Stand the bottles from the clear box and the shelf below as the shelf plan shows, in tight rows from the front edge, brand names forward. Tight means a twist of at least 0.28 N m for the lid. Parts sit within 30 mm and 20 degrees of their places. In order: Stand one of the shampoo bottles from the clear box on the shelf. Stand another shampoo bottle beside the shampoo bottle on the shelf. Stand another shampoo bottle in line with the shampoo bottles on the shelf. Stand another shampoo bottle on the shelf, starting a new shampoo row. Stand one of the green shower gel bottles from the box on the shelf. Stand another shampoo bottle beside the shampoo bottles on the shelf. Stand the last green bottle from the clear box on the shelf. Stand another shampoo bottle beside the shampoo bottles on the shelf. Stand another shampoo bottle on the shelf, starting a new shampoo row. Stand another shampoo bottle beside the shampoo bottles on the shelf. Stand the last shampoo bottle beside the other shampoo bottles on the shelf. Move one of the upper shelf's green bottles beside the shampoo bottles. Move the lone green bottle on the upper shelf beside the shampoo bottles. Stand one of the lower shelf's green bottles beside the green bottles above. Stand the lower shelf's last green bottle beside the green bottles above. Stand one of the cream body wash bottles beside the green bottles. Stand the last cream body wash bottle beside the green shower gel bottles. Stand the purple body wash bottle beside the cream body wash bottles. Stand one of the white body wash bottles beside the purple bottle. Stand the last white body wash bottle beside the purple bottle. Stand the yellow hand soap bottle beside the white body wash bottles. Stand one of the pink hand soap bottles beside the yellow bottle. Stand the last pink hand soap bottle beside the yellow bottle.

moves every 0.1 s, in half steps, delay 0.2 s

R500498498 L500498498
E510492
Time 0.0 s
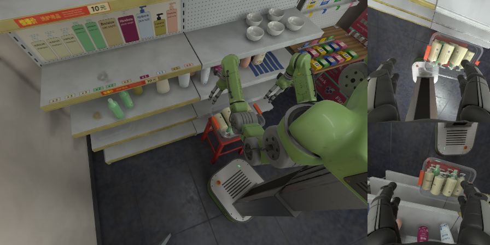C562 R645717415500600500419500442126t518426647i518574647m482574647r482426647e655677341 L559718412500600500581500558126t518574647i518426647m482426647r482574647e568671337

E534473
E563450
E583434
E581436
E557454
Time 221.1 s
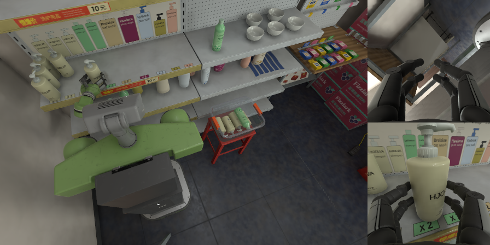C562 R374691424492516598600500508065t519460646i518541647m482540646r482461646e431738351 L404855267520519404565571527020t518518646i518482647m482482647r482518647e403773297

R506500500
hold
hold
R502496499
hold
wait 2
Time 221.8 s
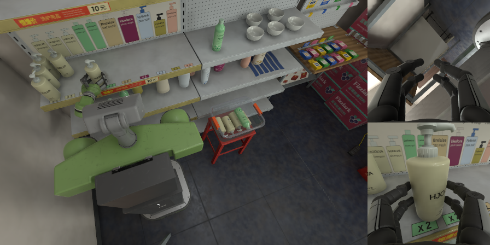C562 R375691424492516598600500508065t519460646i518541647m482540646r482461646e431738351 L404855267520519404565571527020t518518646i518482647m482482647r482518647e403773298

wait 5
R504498499t500513498i500481497m500481497r500519497
Rt501500500i500500501m500499500r500501500
Rt500499500i500501500m500501500r500499500
R502498499t500499500i500501500m500501500r500499500
Rt500499500i500501500m500502500r500499500
Rt500498500i500502500m500502500r500498500
Rt500492500i500508500m500508500r500490500
Rt500488500i500512499m500512500r500486500
Rr500489500
Ri500505500
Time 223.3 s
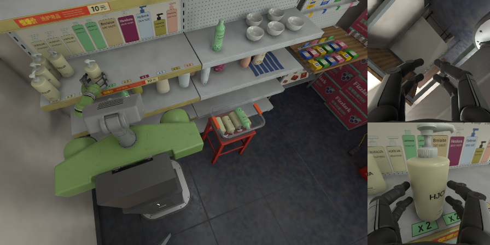C562 R375691424492516598600500508084t519450646i518550647m482549647r482450647e431738351 L404855267520519404565571527020t518518646i518482647m482482647r482518647e403773297

hold
hold
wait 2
R504500499500492500500
R508502502499476502500
R511502505498460501500
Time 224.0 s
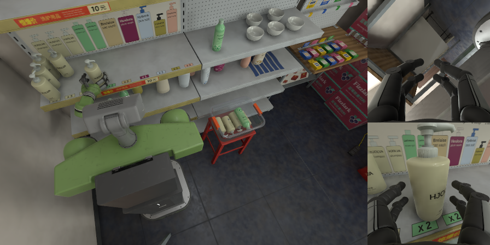C562 R375691424490516598600500510094t519445646i518555647m482554646r482445647e432738351 L404855267520519404565571527020t518518646i518482647m482482647r482518647e403773297

R512500508498448499500
R512500508500444500500
R510500507500446500500
R508498507500450500500
R507498506498452499500
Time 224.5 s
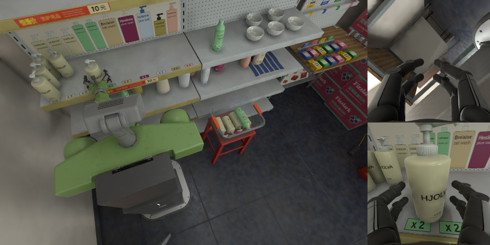C562 R376692426450517585586500551094t519445646i518555647m482555646r482445647e445747357 L404855267520519404565571527020t518518646i518482647m482482647r482518647e403773298

R505500506498454499500
R505498506500456500500
R505498506500456500500
R505500506500456500500
R505500504498456499500
